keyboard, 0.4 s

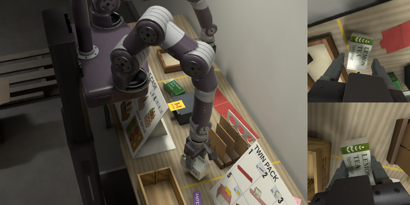R 158 1224 892, -1 100 0, 75 0 66, 57. L 249 1231 1486, 0 100 0, -16 0 -99, 70. Base. Camera 1316, 0 71 70, 100 0 0

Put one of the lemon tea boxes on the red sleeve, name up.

R> x3 L> d1 f29 s1 x3
